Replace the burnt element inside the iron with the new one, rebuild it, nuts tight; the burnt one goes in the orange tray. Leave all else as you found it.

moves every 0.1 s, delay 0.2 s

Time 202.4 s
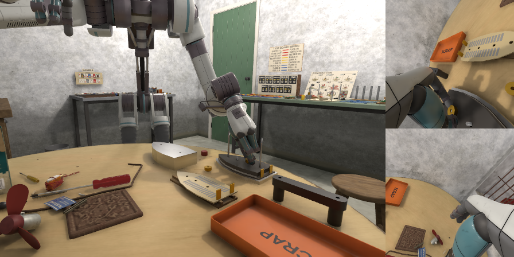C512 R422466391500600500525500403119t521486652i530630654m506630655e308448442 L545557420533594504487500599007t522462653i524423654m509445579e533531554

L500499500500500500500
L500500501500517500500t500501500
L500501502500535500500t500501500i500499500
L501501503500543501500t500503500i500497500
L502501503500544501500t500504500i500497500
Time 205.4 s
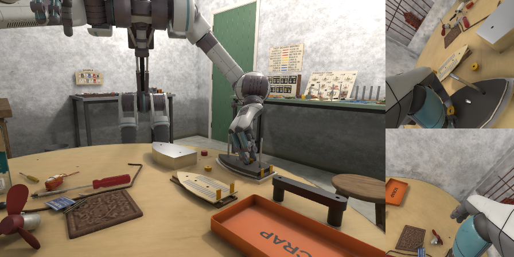C512 R422466391500600500525500403119t521486652i530630654m506630655e308448442 L544557420527594480562500579007t521462653i523422655m509446581e569509561

L499499497500454498500
L499498498500463498500t501496499i501505498
L499498499500481498500t499500500i500501500
L499499500500493498500t500501500i500499500
L500499501500497499500
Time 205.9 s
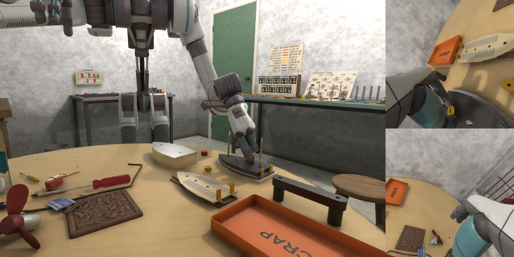C512 R421466391500600500525500403119t521486652i530630654m506630655e308448442 L544557420533594504489500599008t521462653i523422655m509445579e533531555

L500500501500508499500t501501500i500499500
L500501501500527499500i500499500
L500501503500541500500t500505500i499495500m500500501
L502500504500544501500t500505500m500501507
L503500503500543502500m500502509
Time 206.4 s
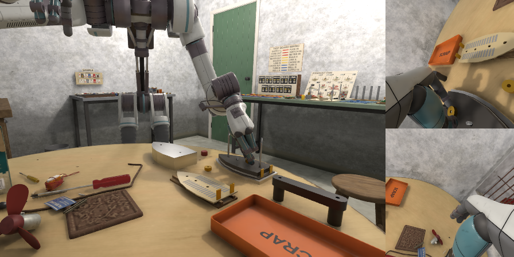C512 R421466391500600500525500403119t521486652i530630654m506630655e308448442 L544557420535594500501500600011t521464653i523420655m509445579e538529557

L503501502500542502500t500501500m500501508e566450501
L503500502500541502500i500501499m500499505
L503500502501540502500m500498504e543459485
L504499501501540502500m500500503
L503500501501541502500m500500503e517482474
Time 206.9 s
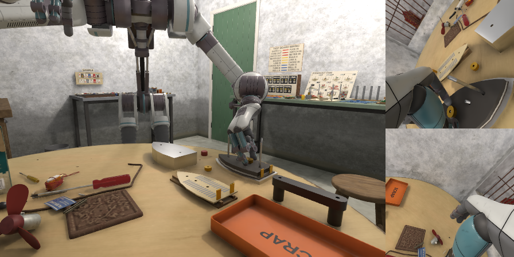C512 R422466391500600500525500403119t521486652i530630654m506630655e308448442 L544558420526593475572499569017t521468653i523416655m509447589e574504560

L503500500501541502500
L503500499501543502500t500498500
L503499499501549501500t500495500i500504500
L503499499501549501500t500492500i501508500
L501499498501530501500t500497500i501504500
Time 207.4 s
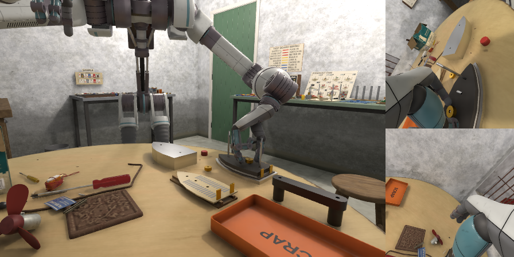C512 R422466391500600500525500403119t521486652i530630654m506630655e308448442 L545558420501594465600499500016t521468653i523416654m509446592e582495545

Lt500498499i500501499m500500499
L499499500501502500500t500495498i500504498m500500496
L500499501t501493498
Lt500496499i500501500m500500496
L500500500501494500500t500496499i500501500m500500496
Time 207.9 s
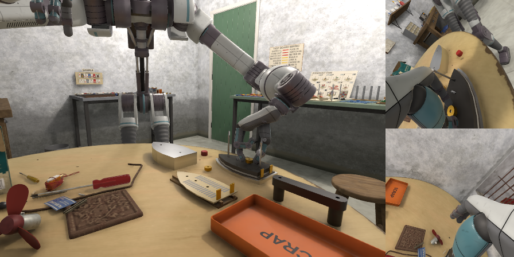C512 R422466391500600500525500403119t521486652i530630654m506630655e308448442 L544557420484594469590500456010t522464653i523421654m509446591e581494531

L498500500501474499500t501494499i500502500m500500496
L497500501500455499500i501504499m500500496
L497499502499451500500t501496499i500503499m500500496
L497498501499454500500t502495499m500500496
L497498499498457500500t502494499i501505499m500500496e485518538
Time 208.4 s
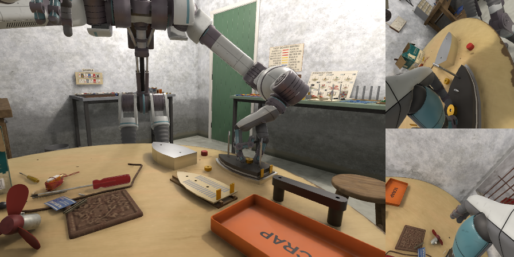C512 R422466391500600500525500403119t521486652i530630654m506630655e308448442 L544558420497594467599499490008t521462653i524422654m509446585e582495541

L497498498498459500500t502493499i501506499m500499497e475528533
L497499499498460500500t501493498
L498499498499459500500t501491498i500507499m500499499e462535518
L498499498499458499500t501490498
L498499498499457499500i501507498e436548503
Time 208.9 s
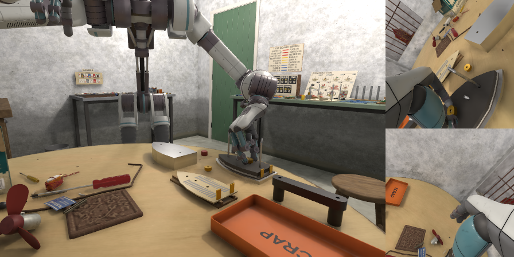C512 R422466391500600500525500403119t521486652i530630654m506630655e308448442 L544558420522594475577499564008t522462653i524422654m509445579e574504559

L498499497499456498500
L499499497500454498500
L499498497500460498500t501494499i501504499
L499498498500477498500t500499500i500501500
L500499499500491498500t501500500i500499500
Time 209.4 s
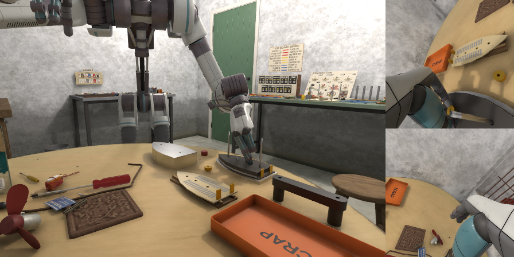C512 R422466391500600500525500403119t521486652i530630654m506630655e308448442 L544557420532595498507500600008t521461653i524422654m509444579e541527558

L500499500500496498500t501500499
L500500501500505499500t501500499i500499500
L499501501500524500500t500501500i499499500
L500501502500539500500t500503500i499497500
L502500503500544500500t500503500
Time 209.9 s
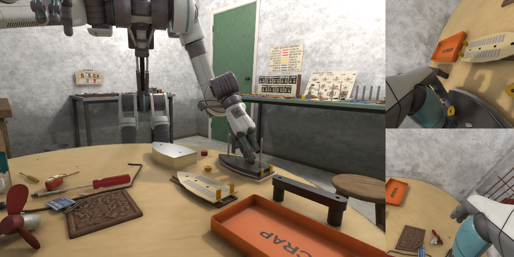C512 R422466391500600500525500403119t521486652i530630654m506630655e308448442 L544557420534594504488500599010t521463653i524421654m509444579e532531554

L503500504500543501500
L503501503500542502500e566450503
L503501502500542503500t500501500i500499500m500501506e556452493
L503500501500542503500m500502509
L504500501501541502500i500499500m500502509e531469479
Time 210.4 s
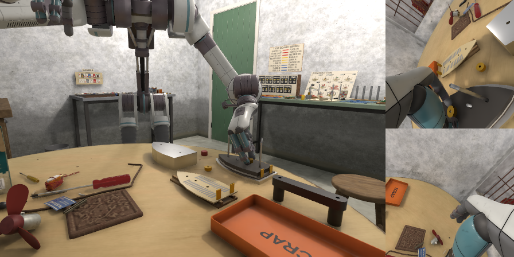C512 R422466391500600500525500403119t521486652i530630654m506630655e308448442 L544557420529593480560499580015t521467653i523418654m509444579e567511561

L504500501501541501500m499500507e517482473
L503500501501542502500m499499504e508490467
L503499500501545502500t500498500i500501500m499499504
L503499498501551501500t500495500i500504500
L503499498501550501500t500491500i501508500m500500502
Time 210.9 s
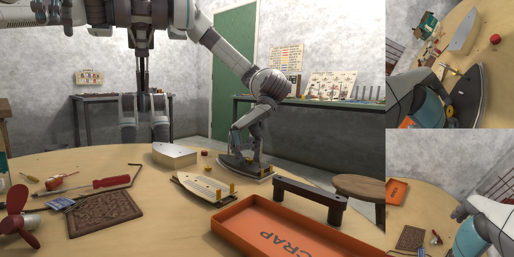C512 R422466391500600500525500403119t521486652i530630654m506630655e308448442 L544558420506594466599499516016t521467653i523417654m508446590e581496549

L502499498501531501500t500501500i500502500
L500499499502512500500t500498499i500501499m500500499
L500499501501504499500t501495498i501505498m500501496
L499499500500495500500i501504499
L498500501501472500500i500504499m500500496
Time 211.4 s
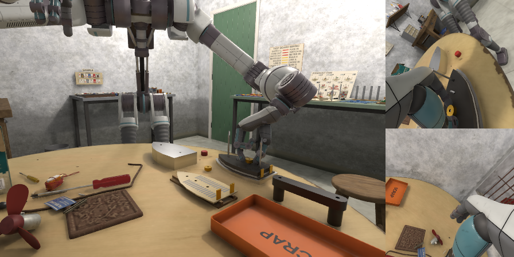C512 R422466391500600500525500403119t521486652i530630654m506630655e308448442 L545558420483594470588500452011t521464653i523420654m508446593e580494530

L497500501500453500500t500494499i500504499m500500496
L497499502499450500500t501493499i500505499m500500496
L497498501499455500500t502492499i501506499m500500496
L497498499498458500500t502492498m500500496e490513538
L497499499498458500500t502491498i501508498m500500496e477526534
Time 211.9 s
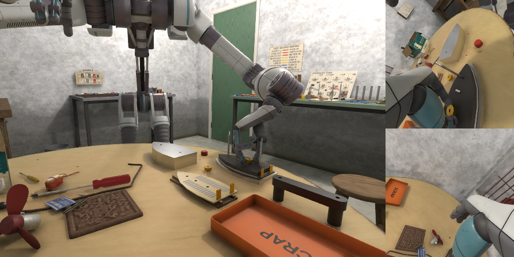C512 R422466391500600500525500403119t521486652i530630654m506630655e308448442 L544558420502594467600499505007t521462652i524422654m508446586e581496545

L497499499498458500500m500500496e469532528
L498498498498459500500
L498498498499458500500m500499498e450542512
L498498498499457499500m500498498
L498498497499456498500
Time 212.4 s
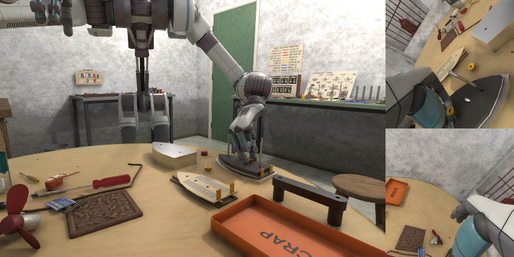C512 R422466391500600500525500403119t521486652i530630654m506630655e308448442 L544558420525594478568500573007t521462653i524423654m508446580e570508560

L499498497500454498500
L499498498500458498500
L499498499499475498500
hold
L500498500
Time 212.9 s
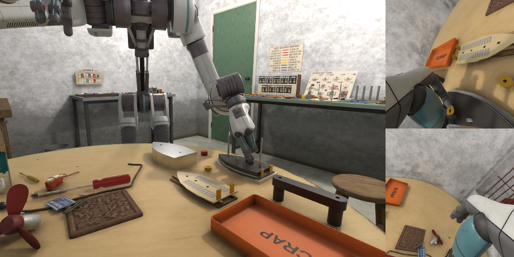C512 R422466391500600500525500403119t521486652i530630654m506630655e308448442 L544557420532595502495499600008t521461653i524422654m508444578e534530556

hold
L500500500500500500500
hold
hold
hold
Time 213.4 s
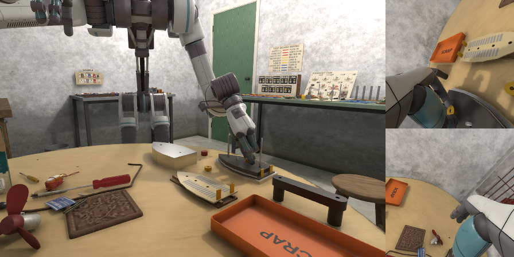C512 R422466391500600500525500403119t521486652i530630654m506630655e308448442 L544557420533594504488500599008t521461653i524423654m508444578e531532555

L500499500500498499500t501493499i501506499
L499498500501496499500t500498500i500502500
L499498500501496499500t500501500i500499500
L500499500500500500500
L500500501500518500500t500501499
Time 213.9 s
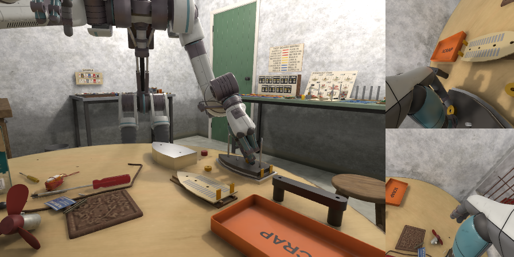C512 R422466391500600500525500403119t521486652i530630654m506630655e308448442 L544557420534594505485500599008t521461653i524422655m508444578e530532554

L500500502500537500500t500501500i500499500
L501501503500544501500t500503500i499497500
L502501503500544502500
L502500502500543502500
L503500502500542502500t500502500m500501504e562450497
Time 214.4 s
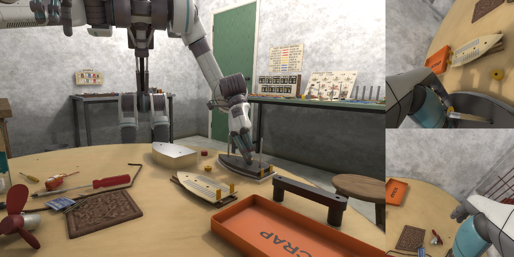C512 R422466391500600500525500403119t521486652i530630654m506630655e308448442 L544557420535593491527499596012t521465653i523420654m508444578e549523560

L503500502500541502500i500499500m500502508
L503500502500541502500m500502509e535465482
L504500501501542502500i500499500m500500508
L503500501501542502500m500500506
L503500500501543502500t501498500m500499505e504494462
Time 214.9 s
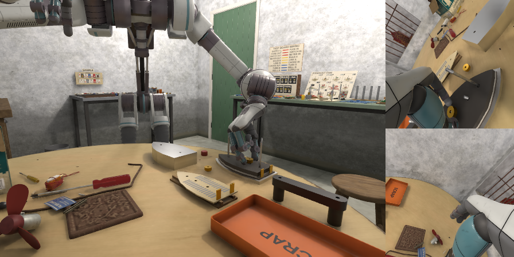C512 R422466391500600500525500403119t521486652i530630654m506630655e308448442 L544557420519593470587498550015t521467653i523417654m509446585e578500557

L503500499501549501500t500495500i500504500
L502500498501552501500t500491500i500507500
L502498498501536501500t500496500i501509500m500500501
L500499499502515500500t500499500i500499500
L500500501502505499500t501496498i501502498m500500498
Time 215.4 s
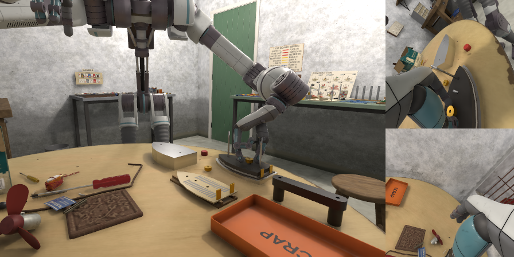C512 R422466391499600500525500403119t521486652i530630654m506630655e308448442 L545558420489593466594499466011t521464653i523420654m509446592e581495535

L500500501501500500500t501492497i501505497m500501496
L499500500500479500500i501506498
L497500501500456499500t501491498i500506499m500500496
L497499502500449500500m500500496
L497499501499452501500m500500496
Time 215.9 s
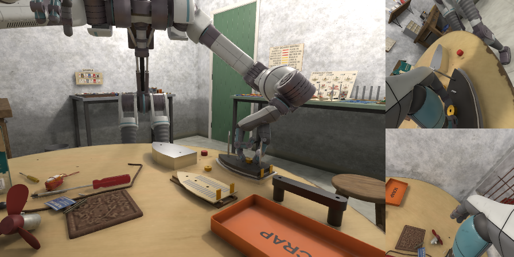C512 R422466391500600500525500403119t521486652i530630654m506630655e308448442 L544558420488594468593500464007t521462652i524422653m509446590e580495533

L496499500498456500500t502491498i501507498m500500496e488516541
L496499499498458500500m500500496e476527535
L497499499498458500500e470530528
L497498499499458499500m500500496
L497498498499458499500e450541512
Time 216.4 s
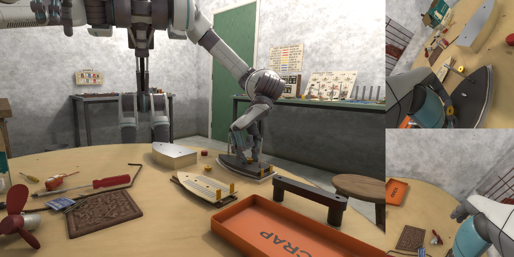C512 R422466391500600500525500403119t521486652i530630654m506630655e308448442 L544558420517594471588499548007t520462653i524423654m509446583e577502556

L497498498499458499500
L498498498499456499500m500498498
L498498497499454498500
L498497498499455498500t501493499i501506499
L498497498500470498500t500498500i500502500m500501501
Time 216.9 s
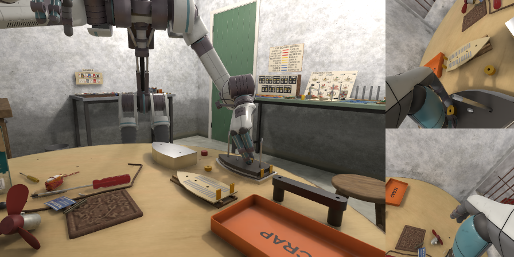C512 R422466391500600500525500403119t521486652i530630654m506630655e308448442 L544557420532594491528499596007t521462653i524422654m509445579e550523560

L499498499500488498500t500501500i500500499
L500499500500496498500i500499500
L500500501500501499500t501500500
L500500501500517499500t501501500i500499500
L501501502500535500500t501502500i500498500
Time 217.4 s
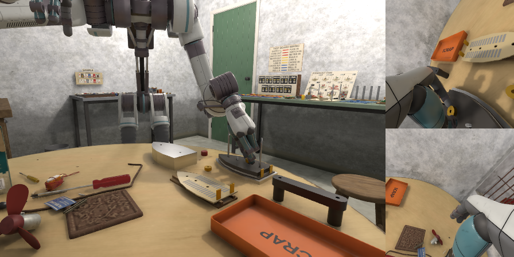C512 R422466391500600500525500403119t521486652i530630654m506630655e308448442 L544557420533594506483500599010t520463653i523421654m509445579e528533553

L502501503500543501500i500499500
L502500503500544501500i500501500e572458516
L502500503500543502500t500501500i500501500m500501502
L502500502500542502500t500502500m500501504e563452498
L503500501500541502500i500498500m500501505
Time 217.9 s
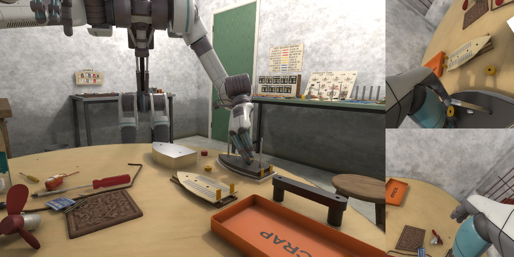C512 R422466391500600500525500403119t521486652i530630654m506630655e308448442 L544557420533593487541499591012t521465653i523420654m509445579e555519561

L503500501500541503500e538464482
L504499501501542503500t500501500i499497501m500500503
L503500501501542502500m500500503e512486469
L503500500501543501500t500498500m500499508
L502500499501548501500t500495500i500503500
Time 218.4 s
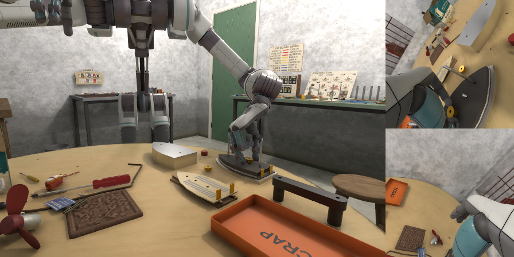C512 R422466391500600500525500403119t521486652i530630654m506630655e308448442 L544558420514594468593499537014t521467653i523418654m509447585e580498554

L503499498501552501500i501506500
L502499498501537501500t500496500
L500499498502515501500t500501500i501505500
Lt500499499i500502499
Lt501495498i501506498m500500498
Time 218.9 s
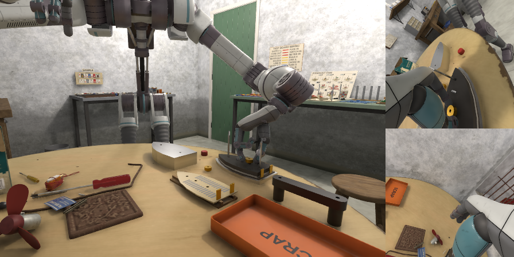C512 R422466391499600500525500403119t521486652i530630654m506630655e308448442 L545557420485593467591499458010t521464653i523421655m509446593e580495532

L500499500500499500500t501490497i501509497m500501496
L499500500500481499500t501488498i501509498
L498500501500458499500t501489498m500500496
L497499502500450500500m500500496
L497499502499452500500t503491498m500500496
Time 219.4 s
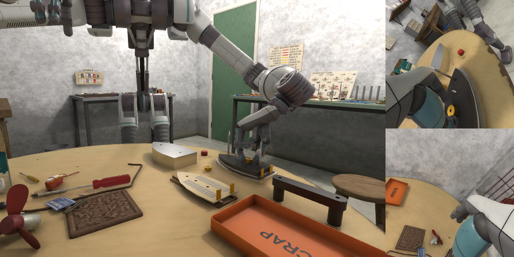C512 R422466391500600500525500403119t521486652i530630654m506630655e308448442 L544558420489594468594500466008t521462652i524423654m509446589e580495534

L497499501498455500500m500500496e486518542
L497499500498457500500e474528536
L497499499499458500500m500500496e468531528
L498498499499458499500
L498498499498458499500m500500497e449542512
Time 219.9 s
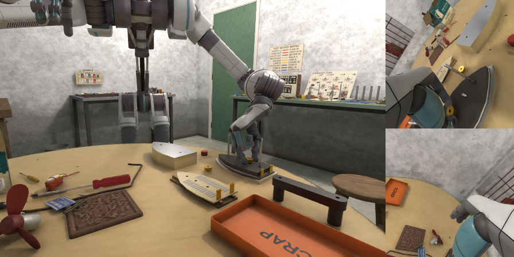C512 R422466391500600500525500403119t521486652i530630654m506630655e308448442 L544558420517594472587499550007t520462653i524423655m509446584e575503556

L498498498498457499500m500499498
L498498498499456499500
L499498497500454498500
L499498498500458498500t502494498i501506498
L499497499500475498500t500499500i500501500
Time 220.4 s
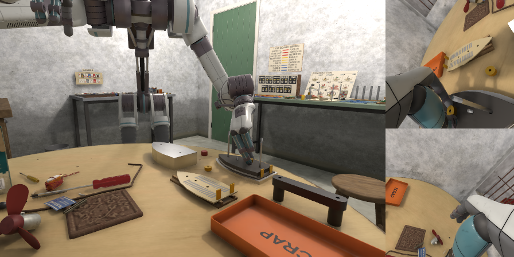C512 R422466391500600500525500403119t521486652i530630654m506630655e308448442 L544557420531595492526500597007t521462653i523423655m509445580e548524560

L499498500500490498500t500501500i500499500
L500499500500496498500
L500500501500503499500t500501500
L500500501500522499500t500501500i500499500
L500501502500538500500t500504500i500497500
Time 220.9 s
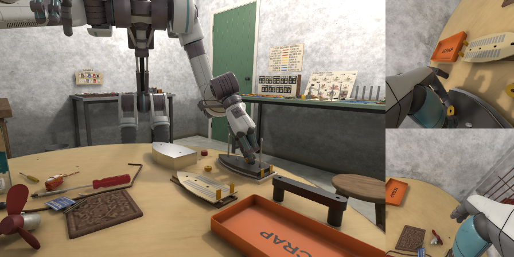C512 R422466391500600500525500403119t521486652i530630654m506630655e308448442 L544557420533594505485500599010t521463653i523421655m509445580e528533553

L502501503500544501500t500505500i500496500
L503500503500545501500e574455513
L503500503500544502500t500501500i499498500m500501504
L502501502500543502500m500500507e560452494
L503500501500543502500m500500507e546458485
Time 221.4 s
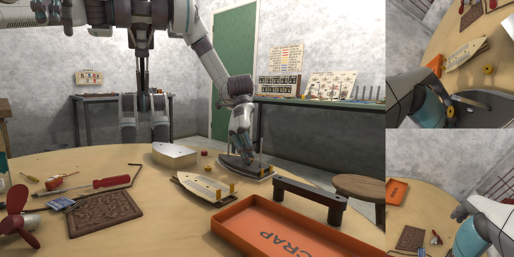C512 R422466391500600500525500403119t521486652i530630654m506630655e308448442 L544557420532593485546499589016t521468653i523417655m509445579e557518561

L504500501501543502500m500500507
L504499500501543502500m499500506e520479470
L503500500501543502500m500501504e509490465
L503500500501547502500t500497500i500504500m500500504
L504499499501553501500t501494500i501506500
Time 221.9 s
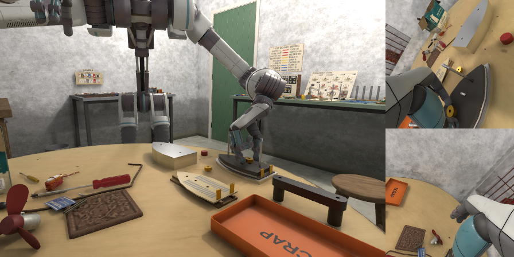C512 R422466391500600500525500403119t521486652i530630654m506630655e308448442 L544558420512594467596498529016t521467653i523416655m509446589e579499553

L503499498501547501500t500491500i501506500
L501499497502526501500t500496500i501506500
L499499499502509500500t500500499i500503499
L499499500501503499500t501497499i501507498m500500497
L499499500500491499500t501492498i501510497m500501496
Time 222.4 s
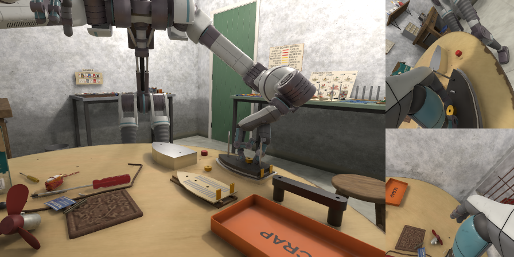C512 R422466391499600500525500403119t521486652i530630654m506630655e308448442 L545558420484594469589500454008t521462653i523421656m509446593e579495531

L498500500500467500500t501490497
L498500501500451500500t500489497i501510497m500500496
L498499501499451500500m500500496
L498499500499454500500t501490498m500500496
L497499499499456500500t502490498m500500496e482521538
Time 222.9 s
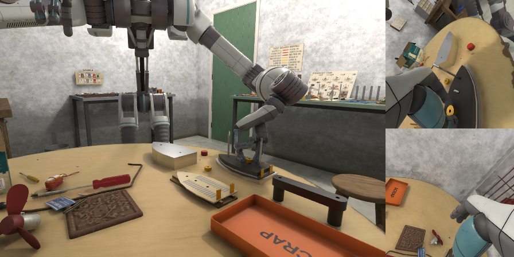C512 R422466391500600500525500403119t521486652i530630654m506630655e308448442 L544558420498594467600499491007t521462653i524423655m509447589e580497542

L497499499498458500500e469532533
L498499500498458500500m500500496
L498498499499457499500e454538517
L498499498499456499500m500500497
L498499498499455498500
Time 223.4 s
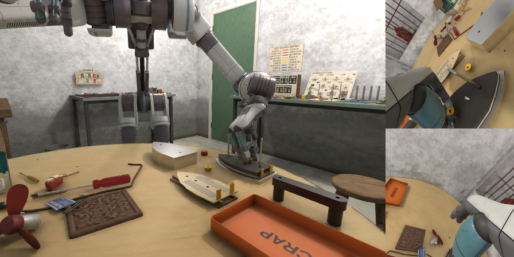C512 R422466391500600500525500403119t521486652i530630654m506630655e308448442 L544557420522594476575500567007t521462653i524423655m509446583e570508559

L498499498500454498500m500499498
L499499498500453498500e418540477
L499498498500465498500
L498497499500482498500m500499499
L499497500500493498500
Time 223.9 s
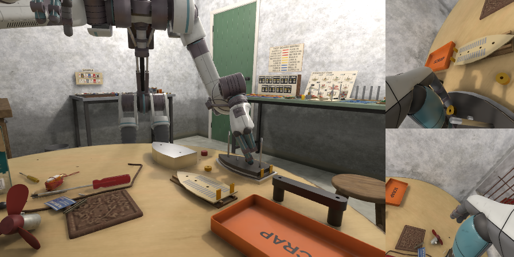C512 R422466391500600500525500403119t521486652i530630654m506630655e308448442 L544557420533595500500500600007t522462653i523423655m509445580e534531556

L500497501
L500497500
hold
hold
hold
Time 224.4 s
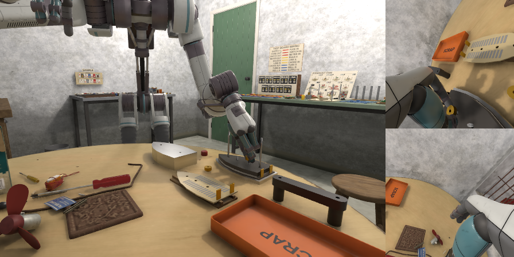C512 R422466391500600500525500403119t521486652i530630654m506630655e308448442 L544555420534594505483500599008t522462653i523423655m509444579e526534553

L500494501500506500500
L498488500500510500500
L489488491500510500500
L479492480500507501500
L477497468500502504500
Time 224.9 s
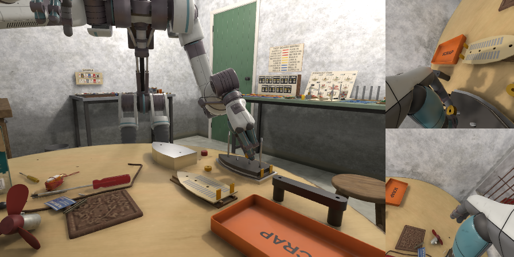C512 R422466391500600500525500403119t521486652i530630654m506630655e308448442 L544553420535594503491500600008t522462653i523423655m509444579e529532554

L482502461500497507500
L492506457499495510500
L499511458499494511500
L502521469499495508500
L501529482499497504500t501493498i501508498
